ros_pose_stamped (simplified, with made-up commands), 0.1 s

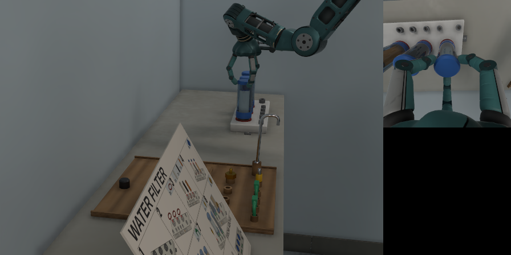R 498 -139 173, 0 0 -100, 32 95 0, 51, tips 0 -34 152, 29 17 152, -29 17 152. Base. Camera -17 1489 554, 38 -87 -31, -91 -41 1
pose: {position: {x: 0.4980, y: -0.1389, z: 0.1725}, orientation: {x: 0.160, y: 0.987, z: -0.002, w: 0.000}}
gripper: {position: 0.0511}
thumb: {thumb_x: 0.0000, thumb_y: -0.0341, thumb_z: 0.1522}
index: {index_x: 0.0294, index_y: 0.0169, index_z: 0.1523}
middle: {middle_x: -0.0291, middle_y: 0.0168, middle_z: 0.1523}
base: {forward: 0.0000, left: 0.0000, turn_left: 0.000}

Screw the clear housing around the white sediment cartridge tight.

pose: {position: {x: 0.4978, y: -0.1393, z: 0.1724}, orientation: {x: 0.132, y: 0.991, z: -0.002, w: 0.000}}
gripper: {position: 0.0527}
thumb: {thumb_x: 0.0000, thumb_y: -0.0347, thumb_z: 0.1520}
index: {index_x: 0.0303, index_y: 0.0174, index_z: 0.1523}
middle: {middle_x: -0.0302, middle_y: 0.0173, middle_z: 0.1523}
base: {forward: -0.0001, left: 0.0000, turn_left: 0.000}
